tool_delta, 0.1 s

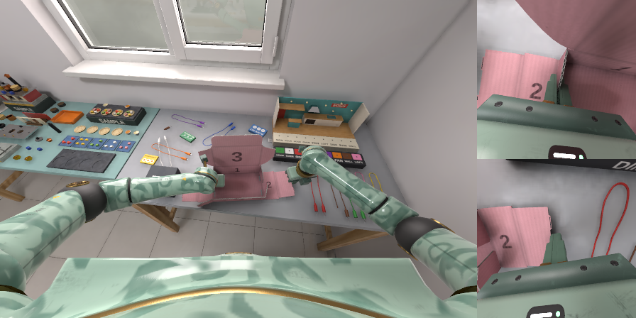R 244 626 330, -1 99 15, 98 -2 19, 0. L -110 635 337, 0 88 47, 100 0 1, 2. Base. Head 0 54. Camera 653, 0 81 58, 100 0 0

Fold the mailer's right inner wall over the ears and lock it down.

R502493486508515504500 L495500510500500500498 B500500500 E501500
